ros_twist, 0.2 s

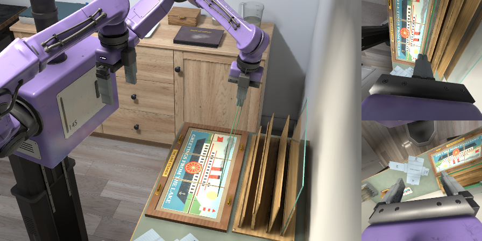R 291 -45 504, 0 0 -100, 0 100 0, 94. L 488 307 314, -9 -2 -100, 97 20 -10, 0. Base. Camera 837 -778 1068, -37 72 -59, 89 45 -1

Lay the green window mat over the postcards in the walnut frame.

right_twist: {linear: {x: 0.000, y: 0.000, z: 0.000}, angular: {x: 0.00, y: 0.00, z: 0.00}}
right_gripper: {position: 0.094}
left_twist: {linear: {x: -0.193, y: -0.042, z: -0.113}, angular: {x: -0.06, y: 0.25, z: -0.02}}
left_gripper: {position: 0.000}
cmd_vel: {linear: {x: 0.000, y: 0.000}, angular: {z: 0.00}}
